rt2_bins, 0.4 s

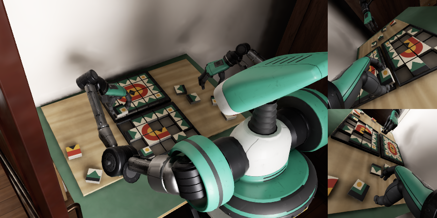R 542 -253 68, 2 2 -100, 42 91 2, 57, tips 15 11 124, 24 83 126, 7 83 126, -10 41 66, -22 39 59. L 595 179 76, -5 -5 -100, -4 100 -4, 45, tips 15 -16 124, 23 -76 125, 6 -76 125, -10 -42 56, -22 -41 51. Base. Camera -258 570 1070, 56 -40 -72, -52 -85 7

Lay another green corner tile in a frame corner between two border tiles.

0 128 125 128 128 128 128 103 128 128 128 128 128 128 128 128 128 128 128 128 128 128 128 127 126 128 129 127 122 176 128 128 128 128 128 128 128 128 128 128 128 128 128 128 128 128 128 128
